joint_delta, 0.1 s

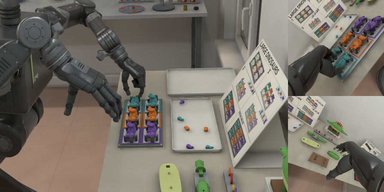R joints 93 89 -47 120 -88 94 -149, 355 -397 334, 0 0 -100, 100 0 0, 96, tips 15 -12 123, 21 106 124, 4 106 125, -13 107 122, -28 104 102. L joints 56 79 -71 141 43 -58 56, 351 235 62, 0 -4 -100, -96 28 -1, 20, tips 15 -22 125, 15 -71 125, 6 -43 74, -10 -41 66, -22 -39 59. Torso joints 259. Base. Camera 599 -1266 827, -12 88 -46, 99 12 -4

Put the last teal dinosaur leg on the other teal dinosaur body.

L516480510486523483489501t500500500i500500500m500500500r500500500l501500500 B500500500
